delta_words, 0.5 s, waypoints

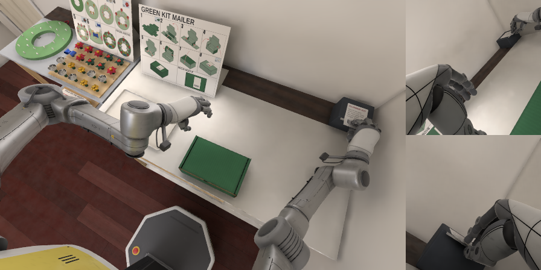R 554 646 318, 41 62 67, 33 -79 52, 4, tips 17 40 135, 25 60 136, 6 60 136, -12 59 131. L -41 551 302, 21 97 15, -77 26 -58, 66, tips 12 -10 134, 25 -92 135, 6 -92 135, -11 -93 131. Base. Camera 728, -4 91 41, 100 4 0

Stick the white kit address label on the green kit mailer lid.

R down 1 tipaway 0 close 3t502518493i498489496m500493497r500494499 L right 0 close 1t501500499i500500500m500500500r500501500 B500500500
